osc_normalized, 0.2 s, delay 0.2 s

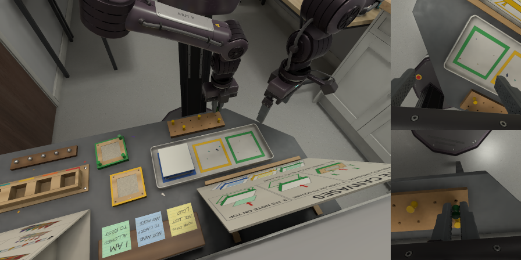R 293 76 854, 0 0 -100, -26 97 0, 10. L 391 226 971, 0 0 -100, 64 -77 0, 110. Base. Camera 772 -25 1415, -56 3 -83, 2 100 2

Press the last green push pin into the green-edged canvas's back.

[0.000, 0.000, 0.000, 0.000, 0.000, 0.000, 1.00, 0.000, 0.000, 0.000, 0.000, 0.000, 0.000, -1.00, 0.000, 0.000, 0.000]
